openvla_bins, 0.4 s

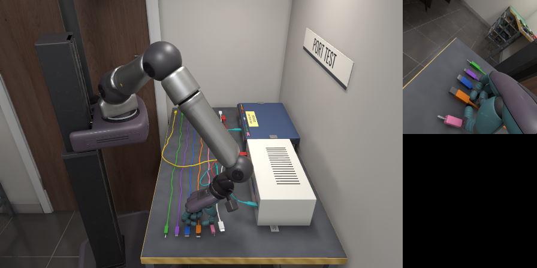R -6 281 903, 2 85 52, -100 1 1, 5, tips 17 32 107, 18 61 108, 7 43 74, -10 41 65, -21 39 60. Base. Camera 710, -1 -85 -52

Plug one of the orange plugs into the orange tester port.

128 128 128 128 128 128 0 128 129 128 129 124 128 128 128 128 128 128 128 128 128 128 128 128 128
